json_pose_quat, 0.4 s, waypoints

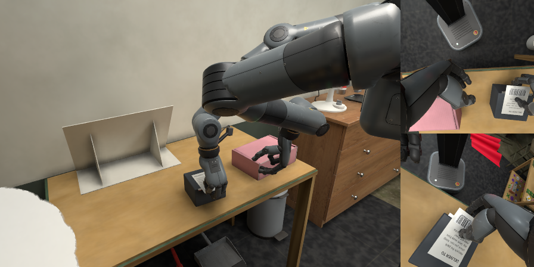R 493 55 87, 43 -27 -86, -73 45 -50, 30, tips 17 23 124, 26 69 125, 6 70 124, -13 40 66. L 379 -70 142, 82 14 -55, 55 9 83, 28, tips 17 -24 124, 26 -69 125, 6 -69 124, -13 -40 67. Base. Camera 135 641 592, 51 -75 -41, -83 -55 -3
{"right": {"position": [0.493, 0.055, 0.087], "rotation": [0.125, -0.469, 0.843, -0.230], "gripper": 0.030, "thumb": [0.017, 0.023, 0.124], "index": [0.026, 0.069, 0.125], "middle": [0.006, 0.070, 0.124], "ring": [-0.013, 0.040, 0.066]}, "left": {"position": [0.379, -0.070, 0.142], "rotation": [0.306, 0.568, 0.674, 0.360], "gripper": 0.028, "thumb": [0.017, -0.024, 0.124], "index": [0.026, -0.069, 0.125], "middle": [0.006, -0.069, 0.124], "ring": [-0.013, -0.040, 0.067]}, "base": [0.000, 0.000, 0.000]}

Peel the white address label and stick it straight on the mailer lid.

{"right": {"position": [0.493, 0.055, 0.091], "gripper": 0.021, "thumb": [0.017, 0.030, 0.124], "index": [0.025, 0.062, 0.125], "middle": [0.006, 0.065, 0.124]}, "left": {"middle": [0.006, -0.068, 0.124]}}
